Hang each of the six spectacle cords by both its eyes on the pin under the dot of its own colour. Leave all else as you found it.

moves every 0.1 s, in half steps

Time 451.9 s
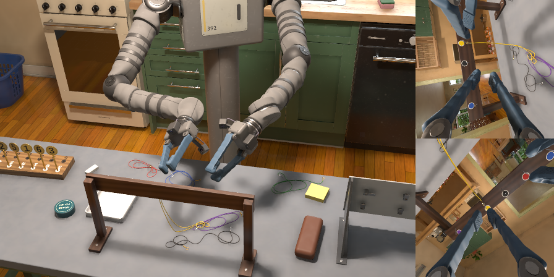C537 R459735531475511404578444473006e409733644 L491740529438535430540591509020e568716650

R597562505541514432500 L588540571458528407500
R608568505546520426500 L597546579457534398500
R612572507548526425500 L602546583459540395500
R615574508550532425500 L604546584463544394500
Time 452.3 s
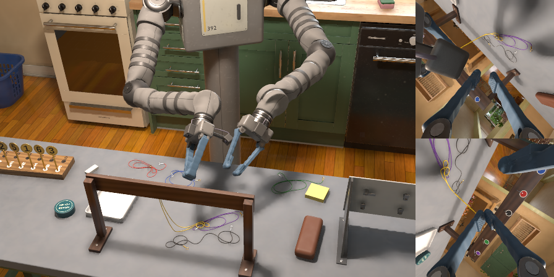C537 R473744531477538411553428455000e428738640 L504746539447547429576563484020e590714653

R617572511551538428500 L605544582468550394500e600444526
R617572511553542433500 L605546582474554394500
R614568512553544440500 L605544582478558396500
R607564514550544447500 L607546583483562398500
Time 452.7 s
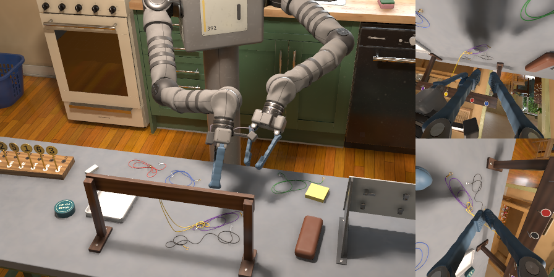C537 R493757532483573434506434425000e454734637 L522754554462563432587499451020e605705658

R590552513541538458500 L606544585488568402500
R566538512531530472500 L606544585494572404500
R538522507518518483500 L604542584499576409500
L605542582502578412500
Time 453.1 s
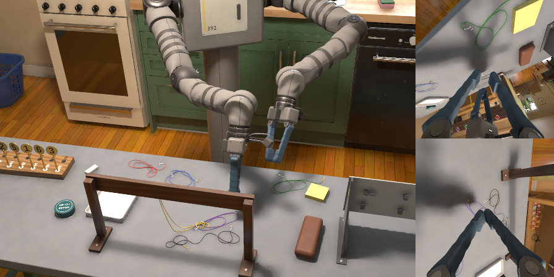C537 R506764534488588453480452415000e470722634 L539761568475576440550457425020e616696663

L601542580505580420500e542448528
L594540577508578428500
R500500500 L576532563510566444500
R500500500 L555522546510550459500
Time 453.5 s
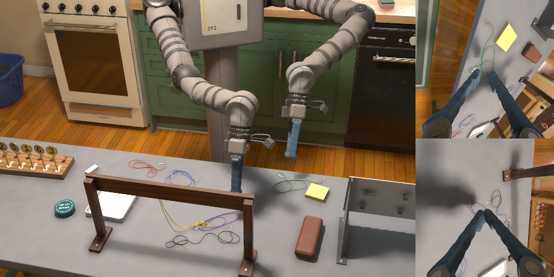C537 R506764534489588454478453415000e470721634 L555768580485585450495449414020e623689668

L532512526508530475500
hold
hold
hold
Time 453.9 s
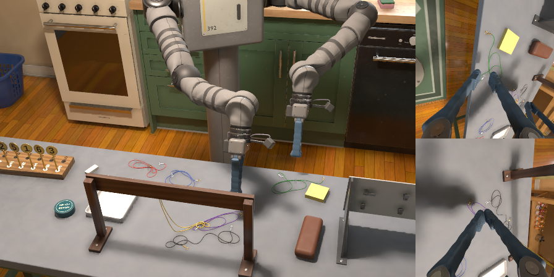C537 R506765534488588454478453415000e470721634 L559769584488588455478453414020e624688669

hold
R497512497497490501500
R495526491496476500500
R491548485491454501500
